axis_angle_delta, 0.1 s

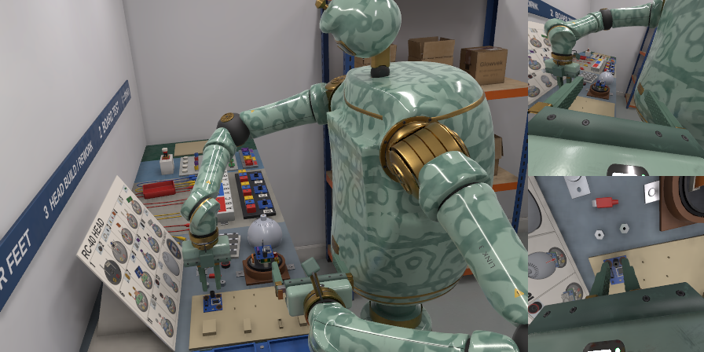R 444 -76 42, -1 -2 -100, -100 -2 1, 22. L 243 144 208, 2 -100 -1, -100 -2 0, 110. Base. Camera 380 923 718, -8 -92 -37, -99 11 -7

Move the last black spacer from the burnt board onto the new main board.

right position: 0.0 0.0 -0.2; rotation: 0.25 -0.96 0.15 0.5
left position: 0.0 0.0 0.0; rotation: -0.32 -0.93 0.20 0.1
